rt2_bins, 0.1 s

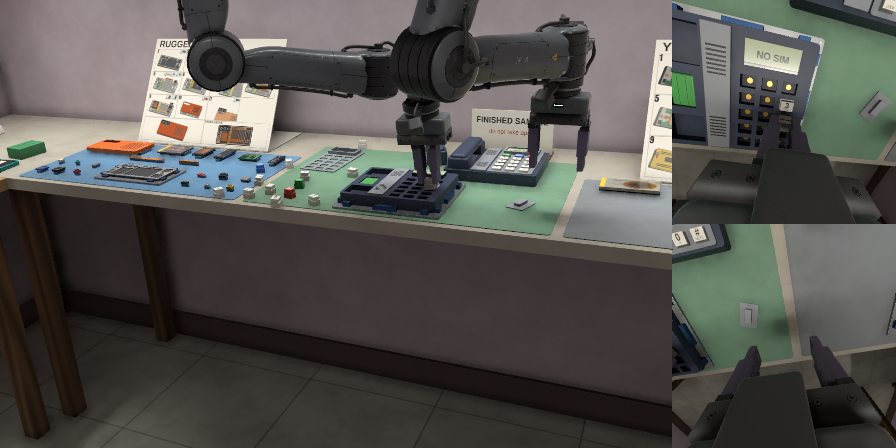R 272 -310 101, 0 0 -100, 0 -100 0, 71. L 268 -72 54, 9 -7 -99, 0 -100 7, 17. Base. Camera -986 -480 494, 83 41 -38, 42 -91 -6

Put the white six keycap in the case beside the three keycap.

0 128 128 128 128 128 128 62 128 128 126 128 128 128 220 128 128 128
